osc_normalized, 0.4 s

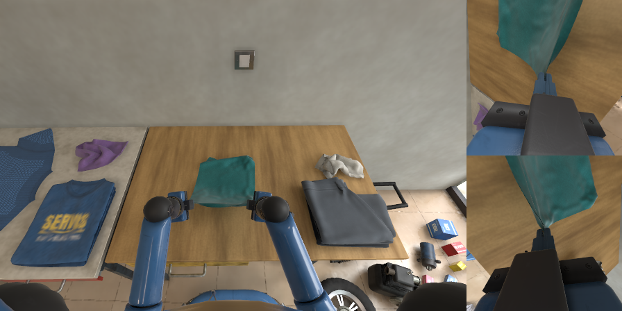R 448 -77 920, 48 16 -86, 88 -14 46, 3. L 449 164 921, 48 -17 -86, -88 -13 -46, 3. Base. Head 0 52. Camera 105 0 1652, 62 0 -78, 0 -100 0

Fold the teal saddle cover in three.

[-0.304, -0.027, -0.224, -0.038, 0.033, 0.008, 0.87, -0.302, -0.035, -0.219, 0.052, 0.057, -0.023, 0.90, 0.000, 0.000, 0.000, 0.000, 0.000]
